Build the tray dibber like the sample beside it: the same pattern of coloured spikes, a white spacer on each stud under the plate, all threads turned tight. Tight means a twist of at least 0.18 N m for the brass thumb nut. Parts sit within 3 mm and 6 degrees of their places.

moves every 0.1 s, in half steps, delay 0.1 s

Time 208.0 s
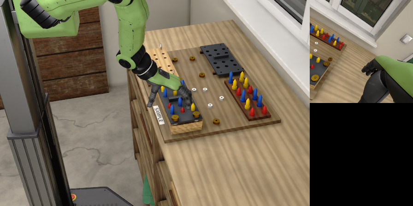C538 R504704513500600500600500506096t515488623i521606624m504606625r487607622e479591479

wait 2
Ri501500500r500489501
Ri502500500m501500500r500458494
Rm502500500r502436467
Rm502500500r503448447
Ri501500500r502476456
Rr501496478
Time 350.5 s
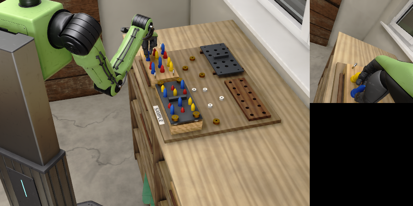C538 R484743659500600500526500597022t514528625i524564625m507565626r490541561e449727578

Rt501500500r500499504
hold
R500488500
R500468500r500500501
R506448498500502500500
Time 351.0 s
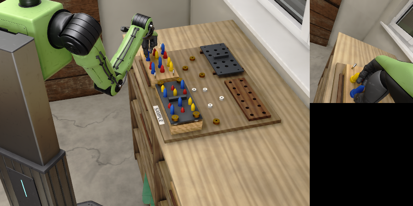C538 R484740659500600500526500597023t515528625i524565625m507566626r490540565e449726579

R516434491500506500500
R533444479500514500500
R552470465500524500500
R564492457500530500500
R568500456500532500500
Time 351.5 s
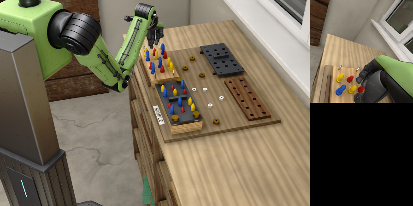C538 R496730651500600500544500590023t515528625i524565625m507566626r490540566e458725579

R568500456500532500500
R566500457500532500500
R563500460500530500500
R558500463500528500500
R542500472500520500500
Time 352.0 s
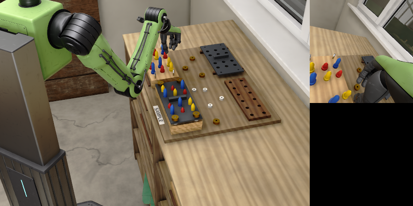C538 R512730641500600501567500574023t515528625i524565625m507566626r490540566e470725570

R519500486
hold
R500500500
hold
hold
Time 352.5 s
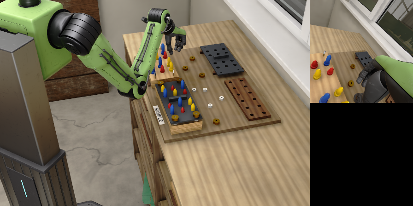C538 R514730640500600500568500573023t515528625i524565625m507566626r490540566e472725569

R502500499500500500500
hold
hold
hold
B500500507
B500500518
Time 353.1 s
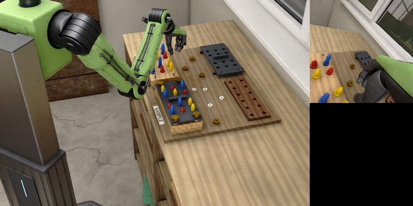C538 R513730641500600500567500574023t515528625i524565625m507566626r490540566e472725569

R500500500 B500500532
R499500502 B500500544
B500500555
B500500563
R498500501 B500500570
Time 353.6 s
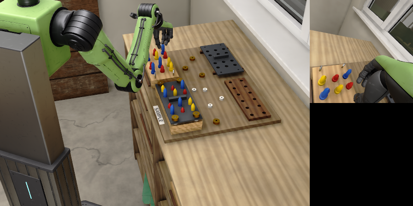C538 R494730660500600500554500584023t515528625i524565625m507566626r490540566e466725582

B500500574
B500500577
B500500577
B500500574
B500500569
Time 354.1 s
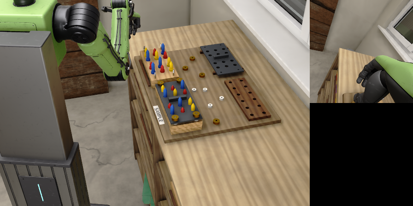C538 R457730683500600500529500596023t515528625i524565625m507566626r490540566e452725601

B500500563
B500500554
B500500543
B500500532
B500500519
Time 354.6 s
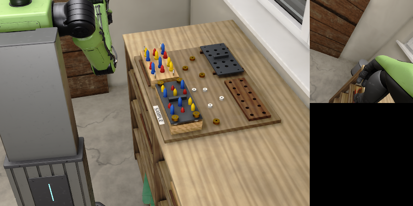C538 R430730693500600500510500599023t515528625i524565625m507566626r490540566e440725611

R502500499
R504500499
hold
hold
hold
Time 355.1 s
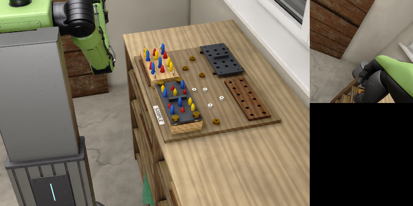C538 R429730693500600500509500600023t515528625i524565625m507566626r490540566e439725611

hold
B503500500
B509500500
B518500500
B526500501
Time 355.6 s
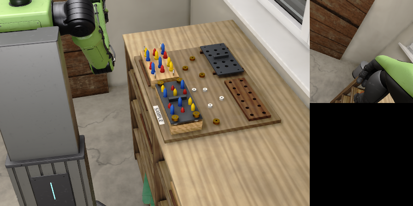C538 R428729697500600501509499600023t515528625i524565625m507566626r490540566e439725615

B534500501
B542500500
B549500500
B554500500
B559500500
